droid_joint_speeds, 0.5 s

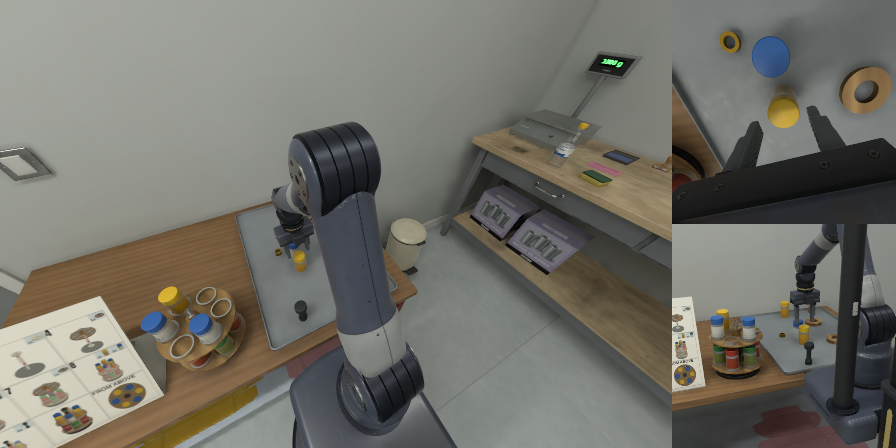R joints -3 33 93 0 53 0, 487 23 108, 0 0 -100, 5 -100 0, 56. Torso joints 501. Base. Camera 13 117 708, 63 -31 -71, -45 -89 0

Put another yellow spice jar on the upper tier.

[0.00, 0.11, 0.03, 0.00, -0.14, 0.00, 0.49, 0.000, 0.000, 0.000, 0.000]
